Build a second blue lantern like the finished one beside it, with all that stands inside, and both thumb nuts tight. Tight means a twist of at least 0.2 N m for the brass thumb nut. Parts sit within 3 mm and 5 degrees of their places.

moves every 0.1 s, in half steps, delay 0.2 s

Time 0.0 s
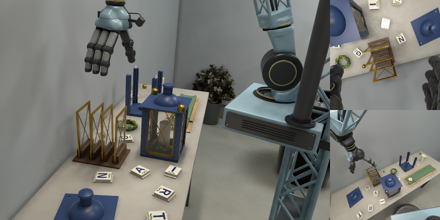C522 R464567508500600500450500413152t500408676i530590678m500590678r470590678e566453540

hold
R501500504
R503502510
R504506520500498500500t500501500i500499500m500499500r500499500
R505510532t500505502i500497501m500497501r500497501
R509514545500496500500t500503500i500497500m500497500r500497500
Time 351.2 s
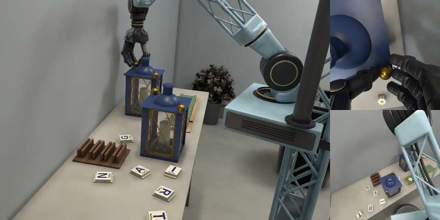C522 R471604655500600500412500547021t500477675i530516677m500522678r470516676e516490559

R498500501500500500500t500506498m500495498
hold
Rt500504499m500496499
Rt500501500m500499500
Rt500499500m500501500
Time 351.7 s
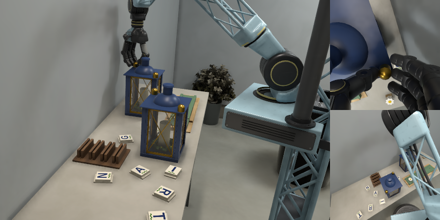C522 R471604655500600500417500556023t500476676i530518678m500522678r470517677e515490558

Ri500501500r500501500
Rt500499500i500502500m500501500r500502500
Rt500499500m500502500
Rt500497500i500504500m500504500r500504500
Rt500494500i500508500m500506500r500508500
Rt500494500m500504500
Rt500497500r500506501
hold
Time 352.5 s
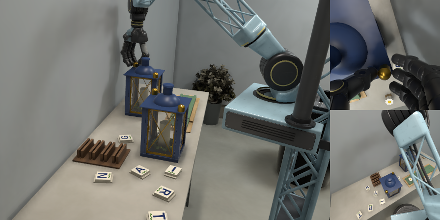C522 R470604655500600500417500556030t500473676i530522678m500525678r470521677e515490558

Rt500501500
Ri500501500
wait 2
R502500499500478500500
R502500499500450500500e512490511
R502500499500428500500
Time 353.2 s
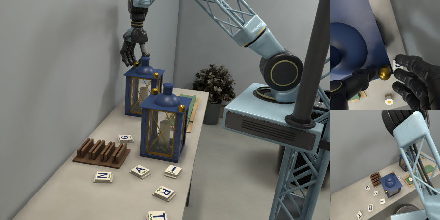C522 R470604655500600500417500556034t500470676i530527678m500527678r470527678e515490558

R500500500500414500500
R501498502500408500500e526478526
R501498502500406500500
R499500498500406500500
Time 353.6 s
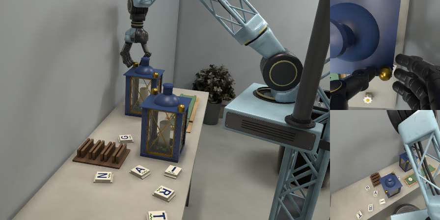C522 R470604655500600500400500510034t500470676i530528678m500527678r470527678e520487562

R500500500500410500500e526484524
R502498501500430500500
R500500500500454500500
R500498500500476500500
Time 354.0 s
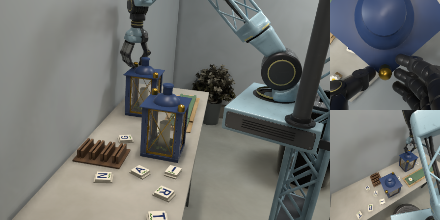C522 R471604655500600500417500444034t500470676i530528678m500527678r470527678e525483567

hold
hold
hold
Rt500502500i500499500m500497500r500498500
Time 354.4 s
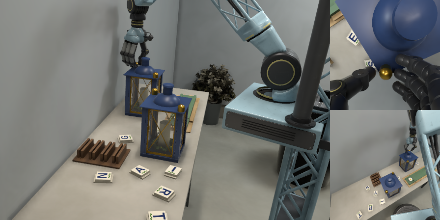C522 R471604655500600500432500427034t500470676i530528678m500527678r470527678e527482569

Rt500505500i500496500m500494500r500495500
hold
Rt500505500i500496500m500495500r500495500
Rt500504500i500496500m500499499
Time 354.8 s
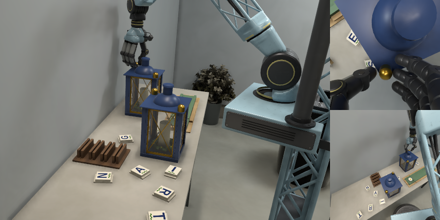C522 R471604655500600500432500427029t500472676i530526678m500524678r470525678e527482569

Rt500501499i500500501m500498499r500499499
Rt500506498i500498499m500495498r500497499
Rt500511496i500496498m500492498r500495498
R500500500500502500500t500513495i500494497m500491497r500494498
R500500500500514500500t500512495m500490497r500495498
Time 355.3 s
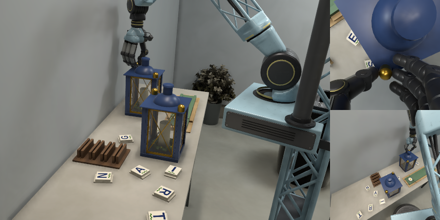C522 R471604655500600500432500427023t500477675i530522678m500523678r470520677e527482569

R499500498500530500500t500512496i500496499m500489497r500496499
R498500499500550500500t500510496i500498500
R498500499500566500500t500510497r500499500e477514478
R498500499500576500500t500509497
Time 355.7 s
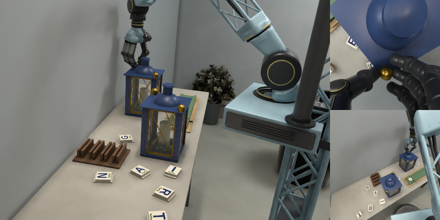C522 R471604655500600500421500439020t500479674i530517675m500523678r470514675e527482569

R498500499500578500500t500508497
R498500501500578500500i500501501m500490498r500501501e474520474
R498500501502576499500t500507498i500502501m500491498r500502501
R498500501501576498500t500506498
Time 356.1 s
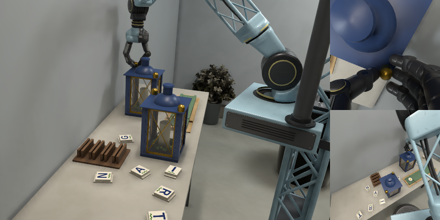C522 R471604655500600499401500489021t500479675i530516676m500523678r470514675e522485565

R498500501500574500500i500502501m500493498
R499500502500562500500t500506499r500502501
R498500501500544500500t500506498m500494498e482516487
R499502502500524500500t500505498i500501500
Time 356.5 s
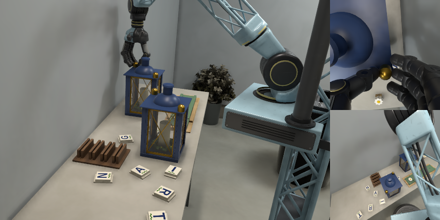C522 R471604655500600500410500543021t500478675i530518677m500522679r470515676e517489560

Rt500505498m500495498r500501500
Ri500502500r500501500
Ri500501500
Rt500505499m500496499
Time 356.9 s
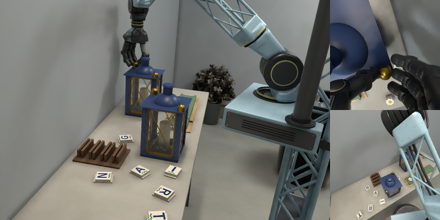C522 R471604655500600500417500557021t500477675i530519677m500521678r470517677e515491558

Rt500502500i500499500m500499500
Rt500499500m500501500
Ri500501500
Rt500499500m500501500r500501500
R500500500t500499500i500502500m500501500r500502500
Rt500497500i500504500m500503500r500504500
Rt500494500i500505501m500505500r500508501
Ri500505501r500508501
Rt500497500i500504501
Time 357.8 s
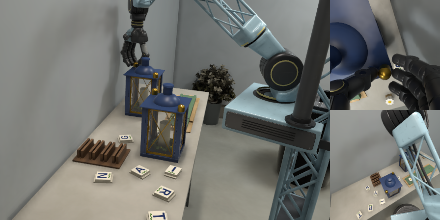C522 R470604655500600500417500556027t500474676i530522677m500524678r470520677e515491558

hold
Ri500502500r500502500
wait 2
R500500500500476500500
R500500500500450500500
